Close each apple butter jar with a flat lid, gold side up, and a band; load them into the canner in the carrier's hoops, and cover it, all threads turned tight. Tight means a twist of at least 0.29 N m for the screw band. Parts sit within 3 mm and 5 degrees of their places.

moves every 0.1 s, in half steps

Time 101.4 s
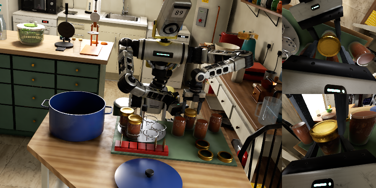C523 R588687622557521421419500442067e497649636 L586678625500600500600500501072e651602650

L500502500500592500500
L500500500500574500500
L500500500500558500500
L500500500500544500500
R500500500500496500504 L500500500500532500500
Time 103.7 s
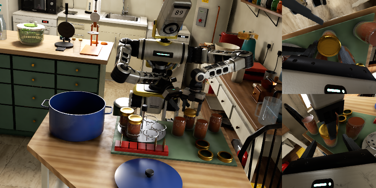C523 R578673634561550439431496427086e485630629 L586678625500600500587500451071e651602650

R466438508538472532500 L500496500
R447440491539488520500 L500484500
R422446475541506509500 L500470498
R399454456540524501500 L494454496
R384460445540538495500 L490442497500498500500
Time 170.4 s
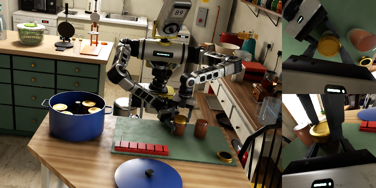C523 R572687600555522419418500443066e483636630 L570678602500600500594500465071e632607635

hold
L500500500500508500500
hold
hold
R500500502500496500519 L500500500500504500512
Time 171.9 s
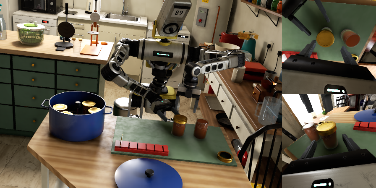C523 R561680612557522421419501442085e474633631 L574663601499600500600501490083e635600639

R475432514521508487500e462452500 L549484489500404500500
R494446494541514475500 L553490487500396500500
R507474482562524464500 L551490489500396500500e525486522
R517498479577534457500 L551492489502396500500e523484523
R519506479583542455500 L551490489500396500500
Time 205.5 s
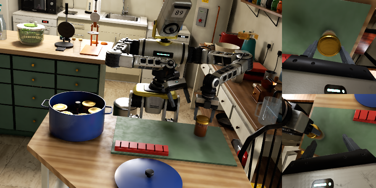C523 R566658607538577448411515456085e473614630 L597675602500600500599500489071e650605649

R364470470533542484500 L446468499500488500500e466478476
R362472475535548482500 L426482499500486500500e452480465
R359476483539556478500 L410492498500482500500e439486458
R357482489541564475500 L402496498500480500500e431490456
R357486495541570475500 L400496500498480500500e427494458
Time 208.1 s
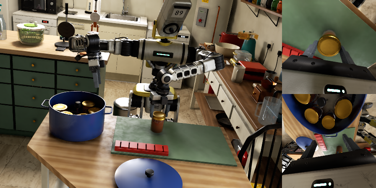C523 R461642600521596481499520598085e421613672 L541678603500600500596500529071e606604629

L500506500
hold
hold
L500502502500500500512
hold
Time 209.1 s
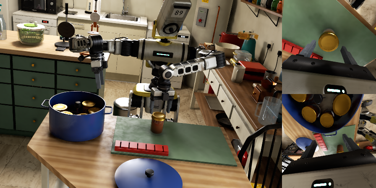C523 R467643600519596482506517598085e421613670 L543670603500600500594500534083e607601629

R592520504512536503500 L548440493500452502500e543458517
R611524505514542503500 L571458489500428500500e560464522
R619526507516546501500 L591476486500410500500
R621526506516548501500 L599484484500400500500
R621528506514548503500e569488425 L601488484502396500500
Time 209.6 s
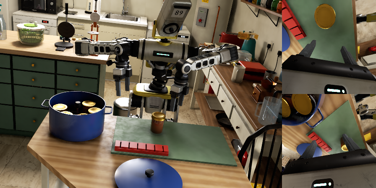C523 R496650602512599490544504590085e433612653 L564661600500600499546501589083e623593635

R621528504512548505500 L603488484502394500500
R619524505512550505500 L603488485500394500500e563484538
R621526506512550505500 L603488485500394498500e557482541
R619526507510548505500 L603488485500394498500e551488539
R613530505508546505500 L603490484500394500500e548494537
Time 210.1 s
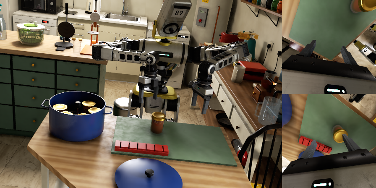C523 R528657603503600497578499562085e458610635 L591658596500600500452500588083e640589645

R594536504506538506500 L603488484500394500500
R570544504504528504500 L601488484500396500500
R538542504502516502500 L597490486500400500500e540516530
R514534501 L591490486500406498500
R504520500500502500500 L569492490500428498500
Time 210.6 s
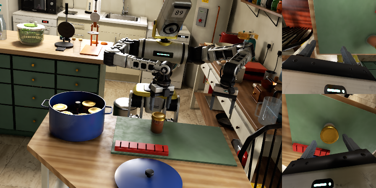C523 R541667604500600500588500547085e474613630 L617655592500600500401500516083e651591654

L546494493500452500500
L524498496500476500500e508510503
hold
hold
L498498500500500500500
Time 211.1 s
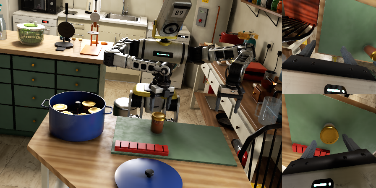C523 R541667604500600500588500547085e474614629 L621655591500600500400500500083e653593656

hold
L500500500
R500506500
R502514498
R502524498
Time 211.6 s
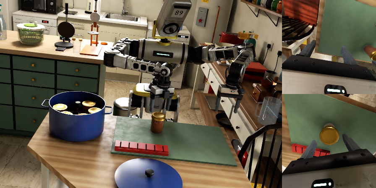C523 R541669603500600500588500547085e474614629 L621655591500600500400500500083e653593656

R502532498
R502538500
R502536498
R502528500
R500518500
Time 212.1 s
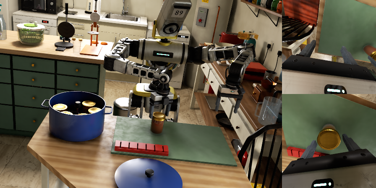C523 R542677603500600500588500547085e475619629 L621655591500600500400500500083e653593656

hold
hold
R500500500
hold
R500500500500500500478
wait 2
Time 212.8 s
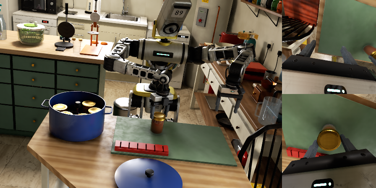C523 R542678603500600500588500547072e475620629 L621655591500600500400500500083e653593656

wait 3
R500496500
R500484500
R496468500 L498498496498500500500
R484450501 L483496483490504501500
R466434502e466464508 L462492466478510503500
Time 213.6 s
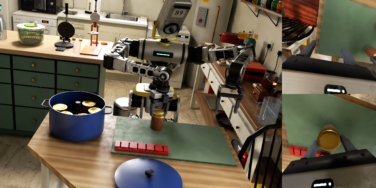C523 R540673603500600500588500547072e473617630 L620654589500600497400500501083e652592655

R442428504e447458515 L434488444464518508500
R422430507500498498500e427464525 L413482425450522509500
R410434510e422472531 L403480416442524510500
R406434508e426474535 L403478416442524508500
R406434508e430478538 L422482433454520505500
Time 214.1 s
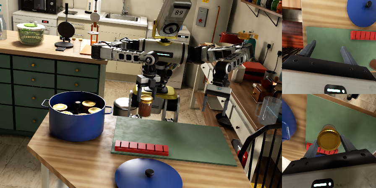C523 R520655605501600500588500548072e455609636 L598650571489590457402498521083e648592651

R406436508e435476542 L445486455468514504500
R404440508e437480546 L473492478482506501500
R404444508e441484548 L492496493492502501500
R400456508e441494552
R394470509500498500500e441500556
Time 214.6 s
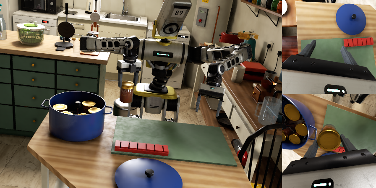C523 R494640607501600500588500548072e438604649 L591648564484582445404500528083e646592649

R390486511e442510560
R388494511e448514559
R386498511e454512561
R386498509e460508561
R386498509500498502500
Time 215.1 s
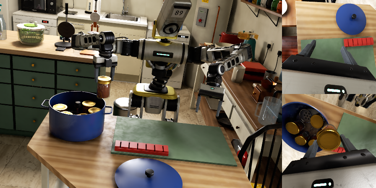C523 R464639610501600500587499549072e424608666 L591648564484582445404500528083e646592649

R388496509
R390498509
R394498509500500500500
R406498510
R422496509
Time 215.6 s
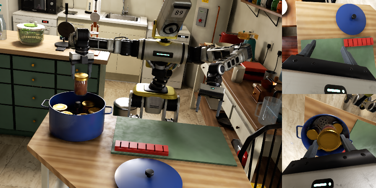C523 R436639613500600500587500550072e419611677 L591648564484582445404500528083e646592649

R448496505
R468498502
R486498501
R496498500500500500500
hold
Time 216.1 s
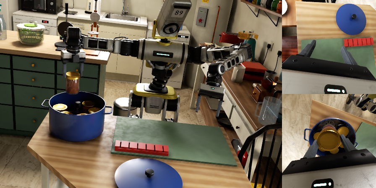C523 R428639613500600500587500550072e418611680 L591648564484582445404500528083e646592649

hold
hold
R502496500
hold
R502494500
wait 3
R500504500
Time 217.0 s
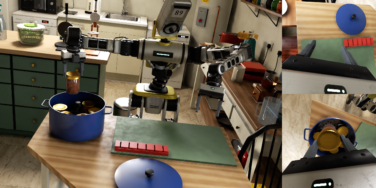C523 R428639613500600500587500550072e418611679 L591648564484582445404500528083e646592649

R500514500
R500528500
R500540502
R500554502
R500562502
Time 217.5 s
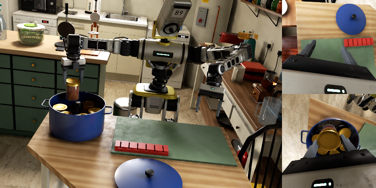C523 R428650613500600500587500550072e417614682 L591648564484582445404500528083e646592649

R500566500
R500564500
R500562502
R500558502
R500550500
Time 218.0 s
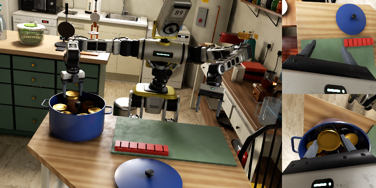C523 R428667613500600500587500550072e416617684 L591648564484582445404500528083e646592649

R500544500
R500536500
R502530500
R502524502e500498498
R500518502e498498500
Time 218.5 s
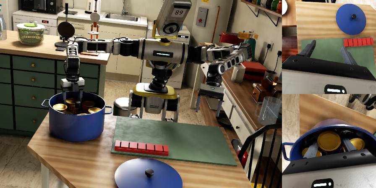C523 R428676613500600500587500550072e416618684 L591648564484582445404500528083e646592649

R500512500e498498498
R500506500
hold
hold
R500504500500500498510
